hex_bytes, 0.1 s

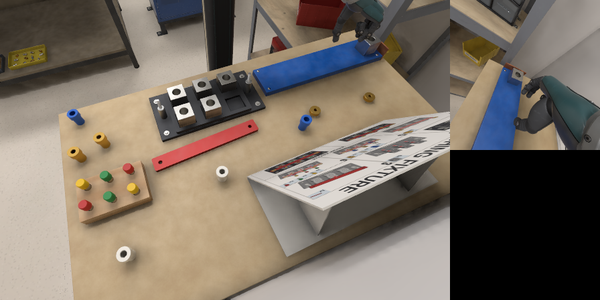R 345 429 578, 0 100 0, 99 0 13, 54, tips 15 12 124, 24 81 125, 7 82 125, -10 40 66, -21 40 59. Base. Camera 1386, 0 89 46, 100 0 0

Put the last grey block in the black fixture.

8499188088078057476F4800800800800800800800800800800800800800800800800800800
